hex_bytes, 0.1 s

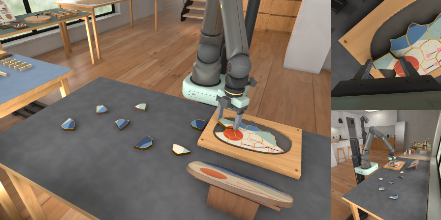R 247 515 699, 0 100 0, 55 0 -83, 74. Base. Camera 1339, 1 56 83, 100 -1 0

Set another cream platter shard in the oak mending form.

8048028108008008006B9800800800
